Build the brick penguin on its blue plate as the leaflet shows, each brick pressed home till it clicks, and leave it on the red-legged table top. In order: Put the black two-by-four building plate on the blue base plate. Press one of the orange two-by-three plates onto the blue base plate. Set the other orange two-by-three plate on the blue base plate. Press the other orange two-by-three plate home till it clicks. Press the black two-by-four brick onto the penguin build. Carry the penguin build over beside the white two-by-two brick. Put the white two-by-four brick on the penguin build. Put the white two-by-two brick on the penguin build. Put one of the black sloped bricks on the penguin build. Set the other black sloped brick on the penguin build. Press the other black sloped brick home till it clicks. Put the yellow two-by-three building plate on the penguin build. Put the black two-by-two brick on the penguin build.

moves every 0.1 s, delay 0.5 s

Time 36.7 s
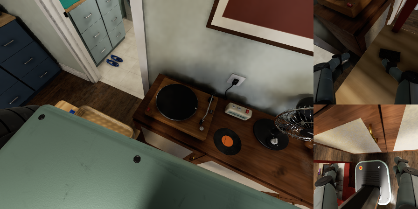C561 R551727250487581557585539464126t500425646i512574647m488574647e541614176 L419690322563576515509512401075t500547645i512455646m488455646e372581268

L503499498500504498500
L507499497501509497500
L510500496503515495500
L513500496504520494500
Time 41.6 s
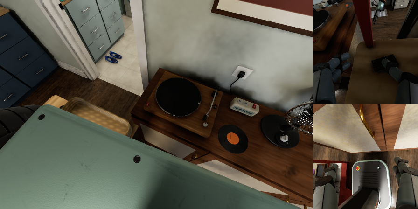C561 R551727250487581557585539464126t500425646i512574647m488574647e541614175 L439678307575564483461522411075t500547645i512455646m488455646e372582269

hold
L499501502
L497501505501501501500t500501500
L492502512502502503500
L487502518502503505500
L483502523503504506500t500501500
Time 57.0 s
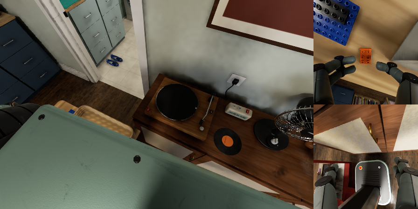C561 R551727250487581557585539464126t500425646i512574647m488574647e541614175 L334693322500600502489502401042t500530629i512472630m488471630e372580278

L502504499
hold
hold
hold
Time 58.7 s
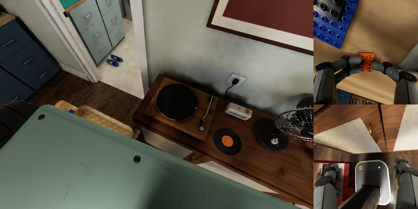C561 R551727250487581557585539464126t500425646i512574647m488574647e541614175 L334701322500600502492502400021t500522628i512484629m488484630e378591279

L501499500t500493497i500504498m500505497
L501496500i500505498
L501493500i500506498m500506497
L501486505501502503500
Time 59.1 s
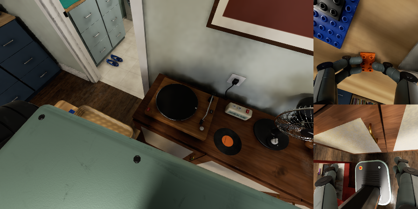C561 R551727250487581557585539464126t500425646i512574647m488574647e541614175 L334701322500600502492502400020t500521629i512484630m488484630e378591280

L504480513503504506500
L511479524504510508500
L519482533504517509500
L527487535502522505500
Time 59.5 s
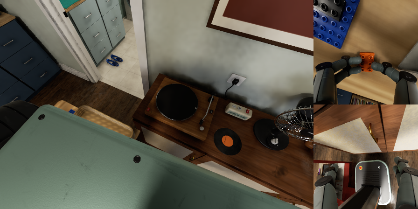C561 R551727250487581557585539464126t500425646i512574647m488574647e541614175 L334700322500600502492502400019t500520629i512484630m488484630e377589279

L533494529498524499500
L529502519495519493500
L523507511493512491500
L515508504495506492500
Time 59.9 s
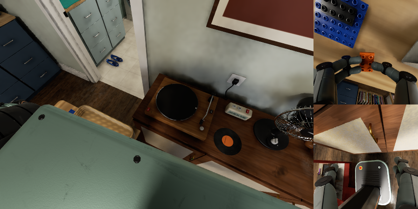C561 R551727250487581557585539464126t500425646i512574647m488574647e541614176 L338693331490599508477505403019t500520629i512484630m488484630e372577280

L508506501
L503503499
hold
L501499500
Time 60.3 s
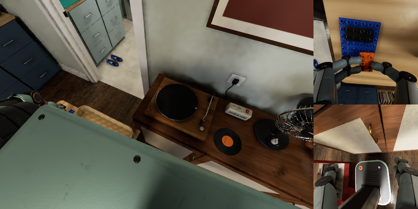C561 R551727250487581557585539464126t500425646i512574647m488574647e541614175 L349693340499600503452502412019t500520629i512484630m488484630e374583282

hold
hold
L501500499499500500500
L501501499
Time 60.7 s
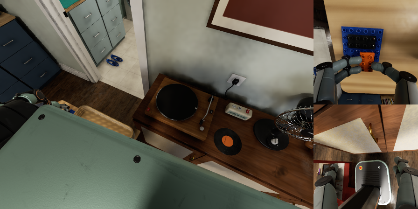C561 R551727250487581557585539464126t500425646i512574647m488574647e541614175 L351695340502600502450503413019t500520629i512484630m488484630e377587283

L501502499499500500500t500493497i500505499
L500503499499500501500
L501504499
L502504498499500500500
L502504499
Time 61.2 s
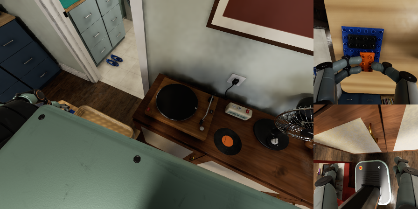C561 R551727250487581557585539464126t500425646i512574647m488574647e541614175 L352695340502600501451502413019t500520629i512484630m488484630e377588283

L502503500
L501502499
L500501498
L500501498
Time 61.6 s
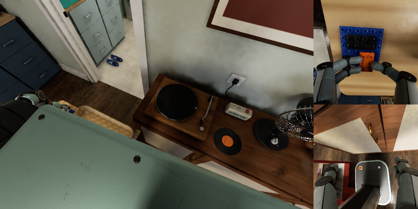C561 R551727250487581557585539464126t500425646i512574647m488574647e541614175 L351697340502600500451501413019t500520629i512484631m488484630e379590284

L501502499
L501504500
L500508499
L500511499
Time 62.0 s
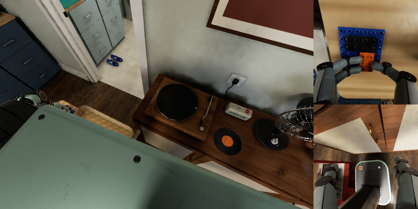C561 R551727250487581557585539464126t500425646i512574647m488574647e541614175 L352698340502600499450500413019t500520629i512484631m488484630e380592284

L500514499
L501515499
L501516499
hold
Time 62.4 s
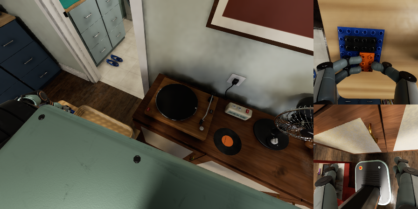C561 R551727250487581557585539464126t500425646i512574647m488574647e540614176 L351699340502600499451500413019t500520629i512484631m488484630e380593285

hold
L500507499
L500499500
L500496500
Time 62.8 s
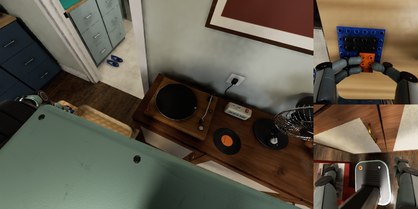C561 R550728250487581557585539465126t500425646i512574647m488574647e539615177 L350699341501600500450500413020t500521627i512484629m488484629e380594287

L501494500i500506498m500506498
L502494500
L501494500
hold
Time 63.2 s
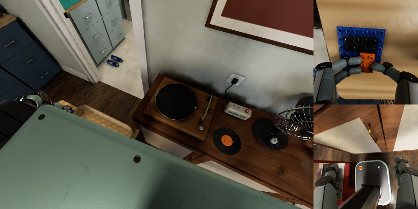C561 R550728250487581557585539464126t500425646i512574647m488574647e540615176 L351699341502600499450500413020t500521628i512484630m488484629e380593286

hold
hold
L501500500499500501500
L501500499498501502500
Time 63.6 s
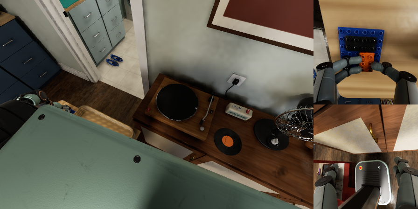C561 R551727249487581557585539464126t500425646i512574647m488574647e541614175 L352697340502600499451500413019t500520629i512484631m488484630e379590284

L501500499498501502500
L500500499498500501500
L500500500
L500500500
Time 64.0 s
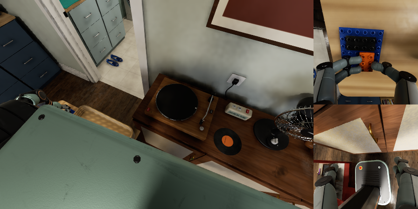C561 R551727250487581557585539464126t500425646i512574647m488574647e541614175 L351697340502600499451500413019t500520629i512484631m488484630e379591284

L501501500
L502502499
L502502498
L501501498
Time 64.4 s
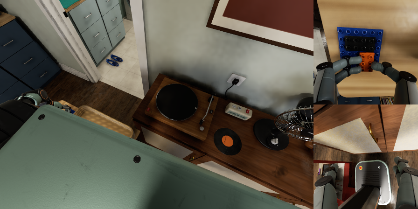C561 R551727250487581557585539464126t500425646i512574647m488574647e541614175 L351698340500600496450497413019t500520629i512484631m488484630e380592285

hold
L501502500
L501505500
L500508500
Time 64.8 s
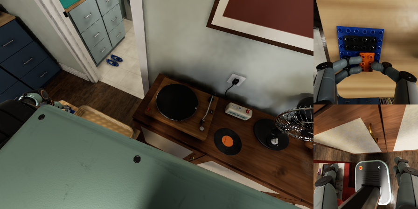C561 R551727250487581557585539464126t500425646i512574647m488574647e541614175 L351698340500600496450497413019t500520629i512484631m488484630e381593285

L500511499m500505499
L500513499
L501512499
L500513499
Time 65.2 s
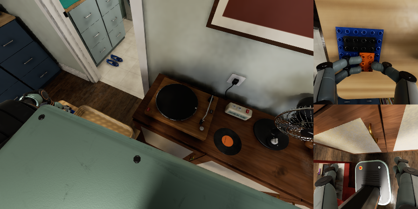C561 R551727250487581557585539464126t500425646i512574647m488574647e541614176 L351699340500600496450497413019t500520629i512484631m488484630e381594286

hold
hold
L500505499500500500500t500494499i500503500m500504500
L501499500t500498500i500501500m500501500
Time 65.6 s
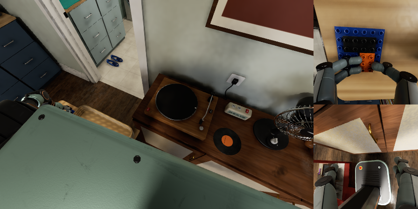C561 R550728250487581557585539464126t500425646i512574647m488574647e540615176 L350700341500600497450497413020t500521628i512484629m488484629e382596288

L501498500t500501500i500499500m500499500
Lt500503499i500498499m500498499
Lt500504500i500496500m500496500
Li500496500m500496500
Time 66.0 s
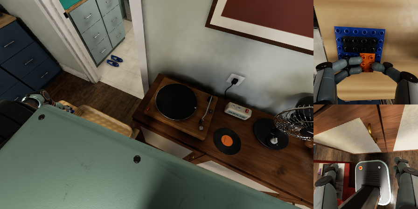C561 R550728250487581557585539464126t500425646i512574647m488574647e539615177 L350700341499600497450497413020t500521628i512485629m488485629e381595288

Li500495501m500495501
Lt500500501i500496501m500496501
R500499500 L500499500t500500501i500497501m500497501
R500495500e500495500 L501494500m500498501e500495500
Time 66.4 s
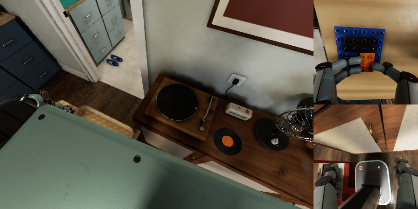C561 R551727249487581557585538464126t500425646i512574647m488574647e541614175 L352700340500600497450497413023t500523628i512483629m488483629e382594285

R501488500e500488500 L501487500e500488500
R501484499e500484501 L501482499e501484501
R501486499e500486501 L501485499i500499500e501487501
Re500493501 L501492499e501494501
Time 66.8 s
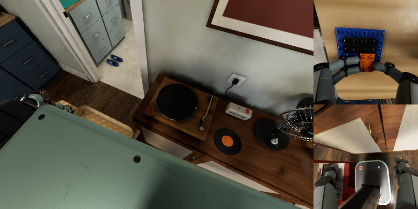C561 R551727250487581557585539464126t500425646i512574647m488574647e541614175 L351700340500600497450497413030t500525629i512478630m488478630e382594286

hold
hold
hold
hold
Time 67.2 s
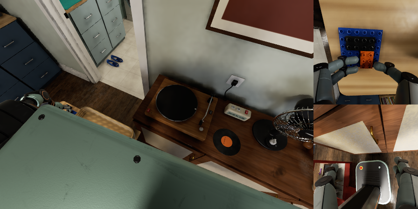C561 R551727249487581557585539464126t500425646i512574647m488574647e541614175 L351700340499600497450497413031t500525629i512477630m488477630e382593285

L500496503501500501500t500504500i500496500m500495500
L498491510502500503500t500508501i500492500m500492500
L494482524508499508500
L490474538514498514500
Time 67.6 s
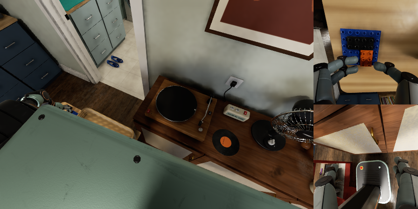C561 R551727250487581557585539464126t500425646i512574647m488574647e541614175 L351700340500600497450497413032t500525629i512476630m488477630e382594285

L489469545519497518500m500498500
L489466549523496519500
L489464551524495516500
L488461554524494513500
